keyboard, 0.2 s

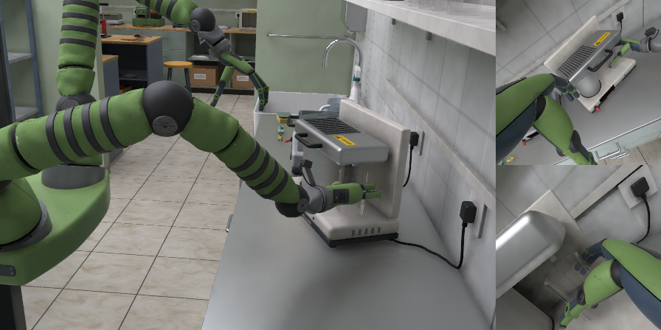R 281 506 1238, 29 31 90, 96 -12 -27, 82, tips 16 -10 146, 23 87 144, 6 86 144. L -22 336 1445, -1 100 0, -100 -1 6, 118, tips 15 27 141, 23 -110 144, 6 -110 144. Camera 1484, 1 34 94, 100 -3 0

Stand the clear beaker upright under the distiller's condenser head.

R> z13 thumb 0 -5 0 index 0 10 0 middle 0 10 0 L> a2 f18 s9 i1 q3 j2
